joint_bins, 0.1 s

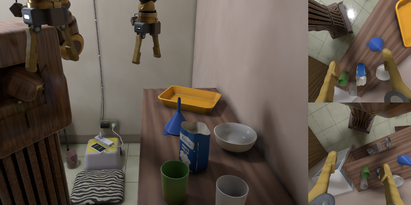R joints 139 10 84 103 137 84 -93, 296 29 379, 0 0 -100, 0 100 0, 100. L joints 163 -18 -46 124 28 -61 -61, 303 383 314, -3 -1 -100, 5 100 -1, 100. Torso joints 522. Camera 843 -301 539, -54 73 -42, 80 60 0

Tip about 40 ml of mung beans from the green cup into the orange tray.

128 141 127 138 127 130 126 255 126 127 142 124 124 128 128 255 128
